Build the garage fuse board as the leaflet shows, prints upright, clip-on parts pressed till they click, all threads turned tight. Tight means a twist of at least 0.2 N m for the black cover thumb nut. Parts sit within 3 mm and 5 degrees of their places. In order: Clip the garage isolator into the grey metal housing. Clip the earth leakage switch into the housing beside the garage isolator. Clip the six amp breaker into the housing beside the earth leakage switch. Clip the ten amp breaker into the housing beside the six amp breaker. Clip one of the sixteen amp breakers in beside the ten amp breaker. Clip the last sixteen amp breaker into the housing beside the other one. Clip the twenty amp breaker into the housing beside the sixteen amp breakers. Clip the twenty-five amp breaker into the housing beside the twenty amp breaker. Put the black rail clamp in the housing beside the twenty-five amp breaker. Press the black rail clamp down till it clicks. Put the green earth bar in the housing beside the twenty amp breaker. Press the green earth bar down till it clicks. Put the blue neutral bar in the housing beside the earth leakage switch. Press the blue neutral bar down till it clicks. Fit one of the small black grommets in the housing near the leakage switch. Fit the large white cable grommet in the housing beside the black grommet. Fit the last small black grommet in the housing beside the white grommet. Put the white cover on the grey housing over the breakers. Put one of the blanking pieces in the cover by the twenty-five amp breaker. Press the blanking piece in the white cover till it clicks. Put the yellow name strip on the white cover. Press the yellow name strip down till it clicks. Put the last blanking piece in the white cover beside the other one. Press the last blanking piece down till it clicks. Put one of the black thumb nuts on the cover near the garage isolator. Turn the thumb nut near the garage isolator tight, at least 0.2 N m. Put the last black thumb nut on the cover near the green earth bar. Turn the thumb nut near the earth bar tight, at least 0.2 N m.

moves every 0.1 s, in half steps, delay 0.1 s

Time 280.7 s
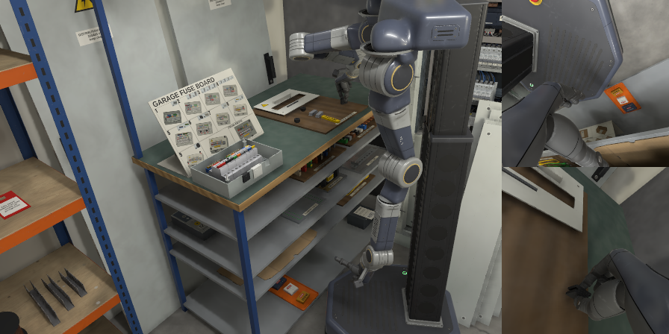C530 R591679704509599504458500591002t515533625i516557626m506543573r490540565l479539559e540601643 L561775531441538571450413505096t515512623i521394624m504394625r487393622l472396602e592656505

R502480498t501510498m500500497r500500497
R500460496m500500497l500500498e490474498
R500438496m500500497r500500497l500500498e488456499
R502416498500500500500e490450500
R502406498m500500497r499501498l500501498e488446495
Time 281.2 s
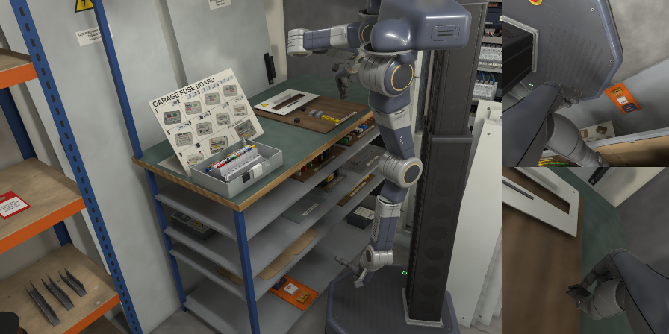C530 R591671704509599505459500591001t515534625i516557626m506544568r491540561l479540555e539596643 L561775531441538571451413505096t515512623i521394624m504394625r487393622l472396602e593656505

R500402498e492444496
R502402498e494442494
R502402498m500501499r500501499l500501499e494444492
R502402498e498444492
R502402498e498446490
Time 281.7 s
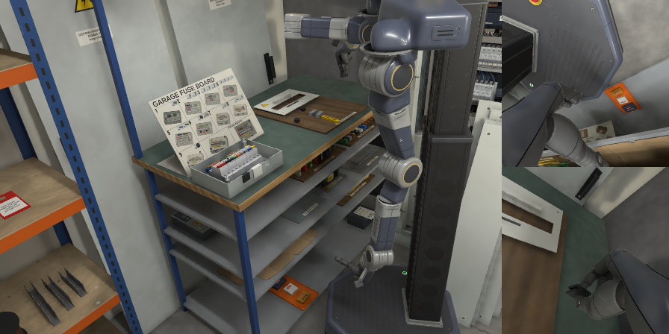C530 R591642704509599505459500591002t515534625i516557626m506544565r490541558l478541553e536577641 L561775531441538571451413505096t515512623i521394624m504394625r487393622l472396602e592656505

R502404496e499450488
R500404496e503452488
R491408484e497456476
R478420461500496500500e484464455
R461444436500494500500e473476433
